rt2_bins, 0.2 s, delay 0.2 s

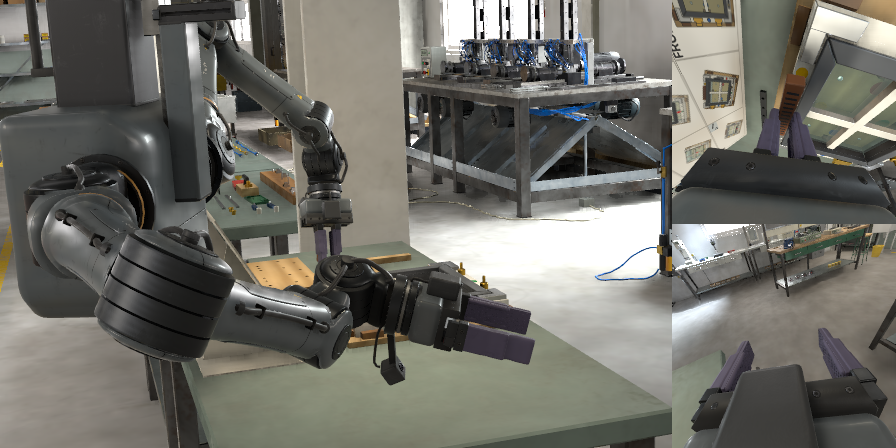R 536 -202 213, 97 0 -26, 0 -100 0, 94. L 192 578 112, 7 -35 -93, 90 43 -10, 17. Base. Camera 508 -1308 575, -15 97 -20, 99 14 -6

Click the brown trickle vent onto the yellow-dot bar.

0 128 128 128 128 128 128 0 130 125 121 126 126 128 255 128 128 128
